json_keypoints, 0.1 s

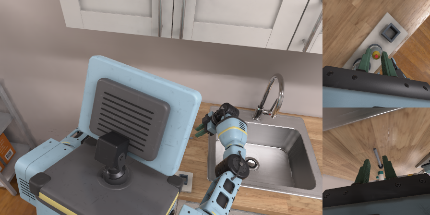R 626 -81 62, -17 55 -82, -96 -30 0, 31. L 342 -44 83, 24 -22 -95, -70 -71 -1, 26. Base. Camera -195 -261 1040, 64 31 -70, 45 -89 2
{"right": {"points": [646.1, -147.2, 159.5, 649.9, -73.5, 61.6, 601.6, -88.4, 61.5]}, "left": {"points": [314.0, -17.3, 196.5, 326.2, -60.6, 82.9, 358.4, -27.9, 83.2]}, "base": [0.0, 0.0, 0.000]}

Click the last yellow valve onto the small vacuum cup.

{"right": {"points": [646.2, -147.2, 159.2, 649.9, -73.5, 61.3, 601.6, -88.5, 61.2]}, "left": {"points": [313.9, -17.4, 196.5, 323.1, -63.6, 82.9, 361.3, -24.9, 83.2]}, "base": [-0.3, 0.1, 0.000]}
